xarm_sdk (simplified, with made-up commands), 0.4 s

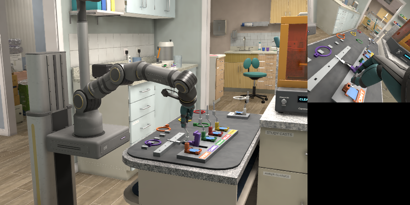R 539 -33 139, -21 1 -98, 8 100 -1, 3, tips 13 27 105, 13 49 105, 6 37 55. Base. Camera 970 -1258 481, -41 89 -19, 91 41 -1
arm.set_servo_cartesian([539.3, -33.0, 138.9, -179.7, -12.0, 175.2])
arm.set_gripper_position(37)
arm.move_thumb(12.8, 27.0, 104.5)
arm.move_index(13.3, 48.8, 105.3)
arm.move_middle(5.5, 37.4, 55.4)
base.move(0.0, 0.0, 0.0)

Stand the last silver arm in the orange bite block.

arm.set_servo_cartesian([537.0, -32.2, 137.9, -180.0, -11.0, 175.3])
arm.set_gripper_position(0)
arm.move_thumb(12.9, 32.1, 103.1)
arm.move_index(14.0, 43.9, 104.0)
arm.move_middle(5.5, 37.5, 55.6)
base.move(0.1, 0.1, 0.0)
